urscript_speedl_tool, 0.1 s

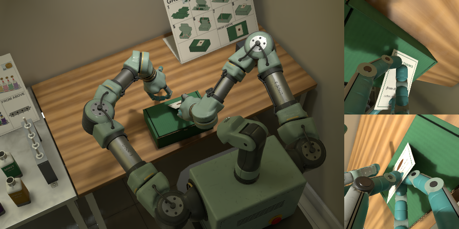R -9 1317 1027, -29 67 69, 26 75 -62, 0, tips 0 -9 146, 5 2 146, -5 2 145. L -85 1327 1087, 31 94 13, -7 -12 99, 74, tips 0 118 121, 8 -4 147, -7 -4 147. Base. Camera 2262, -3 80 60, 100 4 0

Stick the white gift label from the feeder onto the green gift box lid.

speedl(in_tool([-0.002, 0.081, 0.028, 0.00, 0.00, 0.00]), a=5) # right
rq_move(217) # right
set_thumb([0.000, 0.000, 0.000]) # right
set_index([0.000, 0.000, 0.000]) # right
set_middle([0.000, 0.000, 0.000]) # right
speedl(in_tool([-0.077, 0.006, 0.086, 0.00, 0.00, 0.00]), a=5) # left
rq_move(125) # left
set_thumb([0.000, 0.000, 0.000]) # left
set_index([0.000, 0.000, 0.000]) # left
set_middle([0.000, 0.000, 0.000]) # left
set_base([0.000, 0.000, 0.00])
